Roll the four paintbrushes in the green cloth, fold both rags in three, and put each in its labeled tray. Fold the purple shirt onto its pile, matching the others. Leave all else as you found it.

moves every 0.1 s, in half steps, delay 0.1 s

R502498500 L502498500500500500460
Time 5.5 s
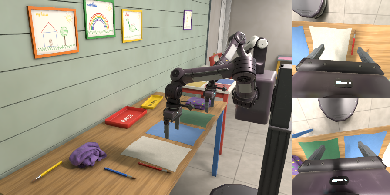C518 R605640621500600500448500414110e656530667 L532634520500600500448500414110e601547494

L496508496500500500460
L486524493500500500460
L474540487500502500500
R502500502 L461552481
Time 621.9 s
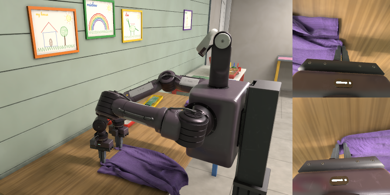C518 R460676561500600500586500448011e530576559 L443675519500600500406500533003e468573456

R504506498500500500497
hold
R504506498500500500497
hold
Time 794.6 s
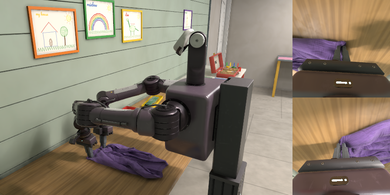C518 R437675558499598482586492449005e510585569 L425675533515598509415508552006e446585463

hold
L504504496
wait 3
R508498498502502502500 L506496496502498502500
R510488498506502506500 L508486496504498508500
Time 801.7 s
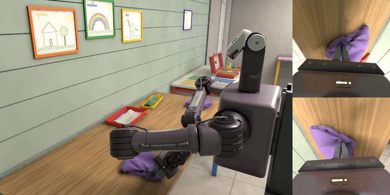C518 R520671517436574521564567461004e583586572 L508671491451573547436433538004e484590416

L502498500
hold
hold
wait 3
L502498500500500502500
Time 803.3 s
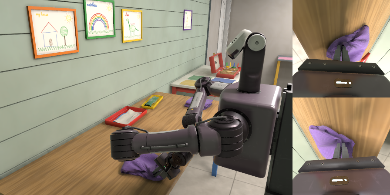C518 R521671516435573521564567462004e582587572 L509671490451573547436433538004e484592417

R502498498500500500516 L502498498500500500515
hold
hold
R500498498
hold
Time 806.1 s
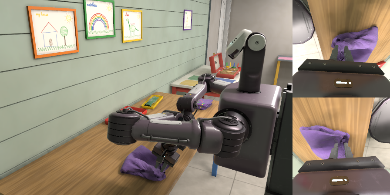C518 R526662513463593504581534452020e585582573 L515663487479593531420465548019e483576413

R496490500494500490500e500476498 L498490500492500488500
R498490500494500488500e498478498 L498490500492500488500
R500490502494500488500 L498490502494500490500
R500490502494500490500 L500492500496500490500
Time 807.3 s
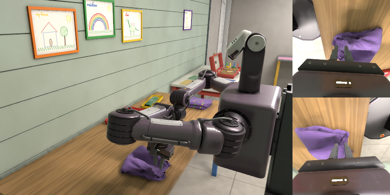C518 R525660514478597495585517450020e585577573 L513660488493597522415483550019e483574411

R502514502500490500500 L502516500500490500540
R504518500500490498500 L502518498500490498539
R504518498500490498500 L502518498500490498500
R502520498500490500500 L502518498500490500500
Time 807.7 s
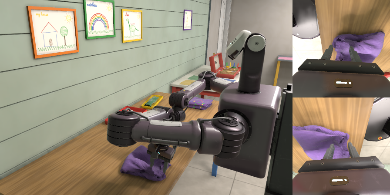C518 R525663514479598493589516456052e585579573 L513663488493597521411484543061e483576412

R500522500500490500500 L502520500500492500500
R502524500 L502524500500494500500
R502526500 L502526500
R502526500 L502526498
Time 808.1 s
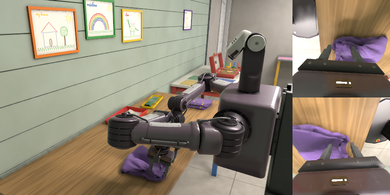C518 R525669514480598492591516461060e585581573 L514669488492598520409484538064e483579413

R500522500 L500522498
R502516498 L502518498
R502512498 L502512500
L502506500
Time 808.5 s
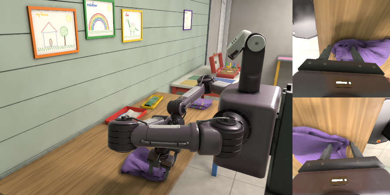C518 R525673514480598492591516461060e585584573 L513673488492598521409484538064e483582414

L502502498
hold
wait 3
R502502500 L502500500
L502502500
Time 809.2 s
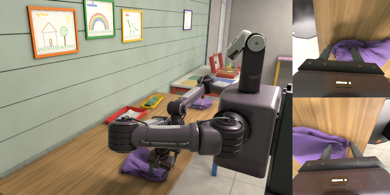C518 R525674514480598492591516461060e585585573 L513674488491597521409484538064e483583414

R500502498
hold
L500502500
R502502498
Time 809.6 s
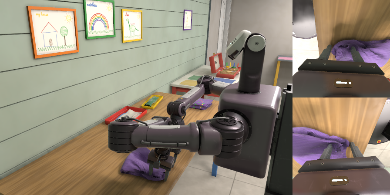C518 R525674514480598492591516461060e585585573 L514674488491597521409484538064e483583414

hold
hold
hold
R500498500500500500497 L502500498500500500497
R500498500500500500496 L502500498500500498496
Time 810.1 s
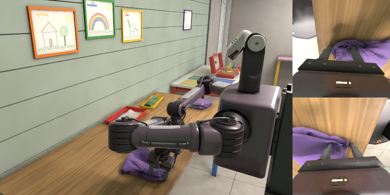C518 R525675514480598492591516461060e585585573 L513675488491597521409484538064e483583414

hold
R500500500500500502500 L500500500500502502500
R500500500500500504497 L498500500500502504500
R498502500502500504500 L498500500502500504497
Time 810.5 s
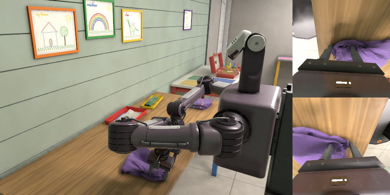C518 R524675514479597492591517461053e585585573 L513675488491597521410483539060e483583414

R498502500502500504497 L498502502502498504500
R496502500502500506500 L498502500502500504497
R496502500502500506497 L496502502502500506500
R494502502502500506500 L496502502502500506497
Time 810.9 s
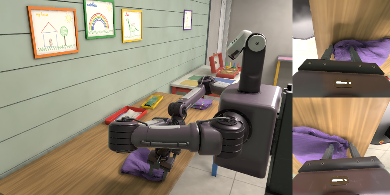C518 R524675514476597493590520462047e586586573 L513675488488597523410480539054e483583415

R492502502502500506497 L494504502502500506500
R492502504502500506500 L494504502502500504497
R494502500502500506497 L492504502502500504500
R494502502 L494504502502500504497
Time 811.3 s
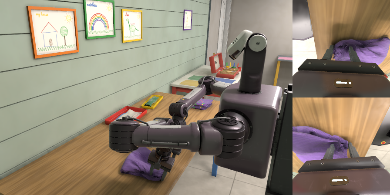C518 R523675515473596494590523462042e586586574 L512675489485596523411477538049e483583415

R496500500502500504497
L496502500502500504497
R498500500500500502497
L498502500500500502497
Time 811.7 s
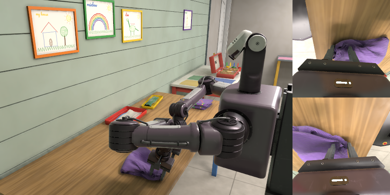C518 R523675515471596495589525462036e586586574 L512675489483596524411475538043e483583415

R500500498500500502497
L500502500500500500497
R502500498500500500497
L502500498502500500497
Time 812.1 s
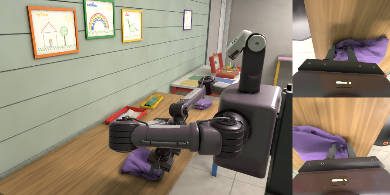C518 R522675515470595495589526462030e587586574 L511675489483596524411475538038e483583415

R502500500500500500497
L502500498500500500497
R502498498500500500497
R500498498500500500490 L502500500500500500490
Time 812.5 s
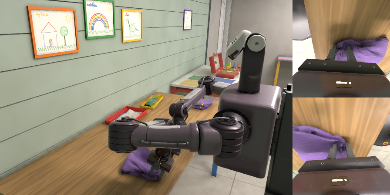C518 R522675515471595495589525462025e587586574 L511675489483595524411475538032e483584415

R500500498500500500490 L502502500500500500490
R500502500500500500491 L502502498500500500490
R502502500500500500492 L502502498500500500490
R502504498500500500495 L502504498500500500493
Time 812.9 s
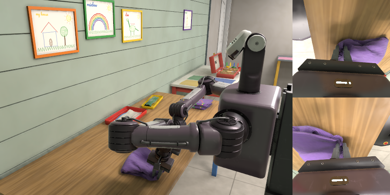C518 R522675515470595495589526462008e587586574 L511675489483595525411474538013e483584415

L502504500498500500493
L502502500498500500493
hold
hold
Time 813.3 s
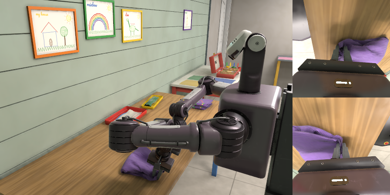C518 R522675515470595495589526462007e587586574 L511675489482595524411474538008e483584416

R504504498
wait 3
R502492500502500500500 L498490498500500500500
R498478502 L494474500502500502500
R494464502502502502500 L490460502502500504500
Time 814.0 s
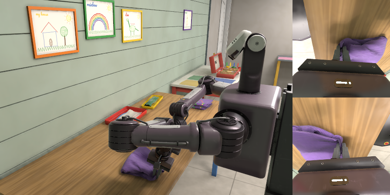C518 R522673515470595496589527462006e587586574 L511673489482595525412474538007e483583415

R490452502502502504500 L488450506502502504500
R488448506502502506500 L486446509502502506500
R486450509502502506500 L482448509502502506500
R484450509504502506500 L480450509502502506500e502464492
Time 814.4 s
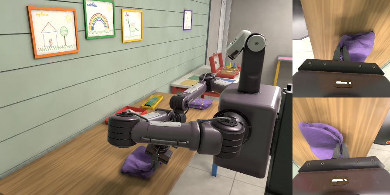C518 R519663517467594498587530461006e587582574 L508663491479594527413470539007e483578414

R482452507504504506500 L476450511504504508500e506454498
R478452509504504508500 L474452513504504508500e506454494
R478454511504504508500 L474452513504504508500e506462492
R476454511504504508500 L472452513502504508500
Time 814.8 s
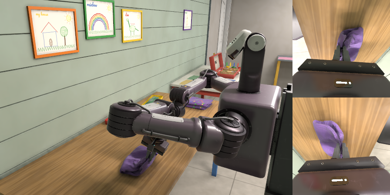C518 R515653519462592501584535460006e587576574 L502652494475592530416464540007e484569412

R476454511504504508500 L473454515502504508500
R474454513504506508500e496472494 L471456515504506508500
R472456513504508508500e492464490 L469458515504508508500
R476460513504508508500e494460488 L471462515504508508500
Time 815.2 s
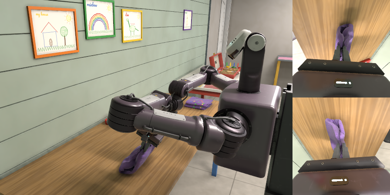C518 R509643522457590506581541458006e586571573 L495643497471590533420458543007e485564410

R478464511504506508500e494470490 L473466515504506506500
R482472509504506506500 L478474511504504506500
R486478507502504504500 L486480509502504504500
R494488504 L492488504
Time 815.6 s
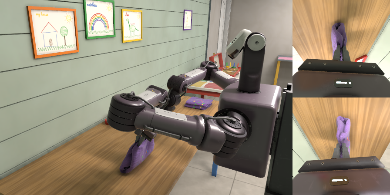C518 R504636524453588510577546455006e585564571 L489636500469588537423454545007e486561407

R500494502502502502500
hold
hold
R502500498500500500500
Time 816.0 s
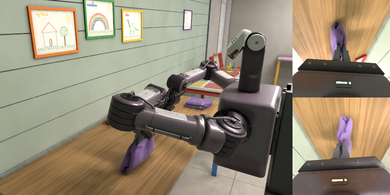C518 R503635525453587511576547455006e585564571 L489635501469588537424454546007e486561407

hold
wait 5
R502490500 L502490498
R502476500e502480500 L502476498e502478500
R504460498e502464500 L502460498e502464500
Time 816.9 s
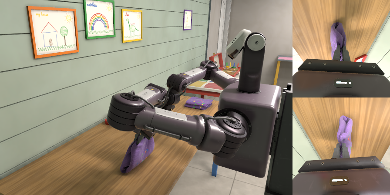C518 R503634525453588511576547454006e585564571 L489634500469588537424454546007e486561407

R504454498e500462500 L504454500e500462502
R502460498e500466500 L504460500e498466502
R500464500e498468500 L502464500e498466502
R502464500e498466500 L500464498e498466500
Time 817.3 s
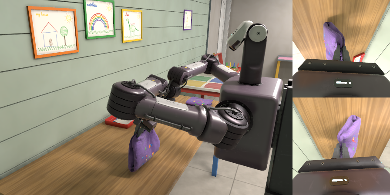C518 R504625524453587511576547454006e585555570 L489625501469588537424454546007e486552407

R502460500e500462500 L500460498e498462500
R502462498e500462500 L502462498e498462502
R502472498e498468500 L504472498e498468502
hold
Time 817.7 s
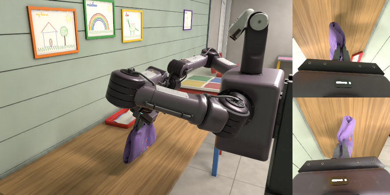C518 R503617525453587511576547454006e585547570 L489617501469588537424454546007e486544407

hold
hold
hold
hold
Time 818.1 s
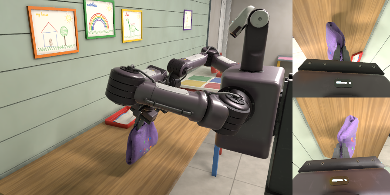C518 R503617525453588511576546454006e585545570 L489617501469588537424454546007e486542407

hold
hold
hold
hold
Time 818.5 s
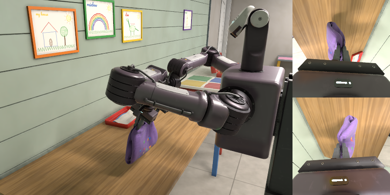C518 R503617525453588511576547455006e585545570 L489616500469588537424454546007e486542407

hold
hold
hold
hold
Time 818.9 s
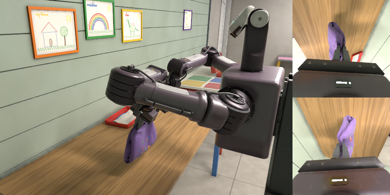C518 R503617525453588511576547454006e585545570 L489616500469588537424454546007e486542407

R505498482498504500500e488486490 L503498486500504500500
R511498464496508498500e475472479 L505498472498508498500
R512498448496512496500e463468469 L504498456496512496500
R512498438494514494500e457462460 L504500448494514494500
